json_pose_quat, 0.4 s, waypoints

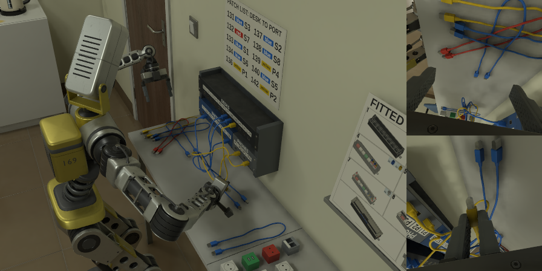R 432 -228 112, 66 57 -48, -56 -4 -83, 12. L 431 382 185, -1 -53 -85, 100 -2 0, 100. Base. Camera -209 -1341 1245, 37 73 -57, 89 -45 0
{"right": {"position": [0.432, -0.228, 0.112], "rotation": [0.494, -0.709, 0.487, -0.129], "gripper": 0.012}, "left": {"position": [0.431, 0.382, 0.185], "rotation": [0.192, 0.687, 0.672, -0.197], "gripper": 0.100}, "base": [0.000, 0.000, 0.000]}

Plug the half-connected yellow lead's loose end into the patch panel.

{"right": {"position": [0.448, -0.240, 0.165], "rotation": [0.615, -0.717, 0.303, -0.128], "gripper": 0.000}}
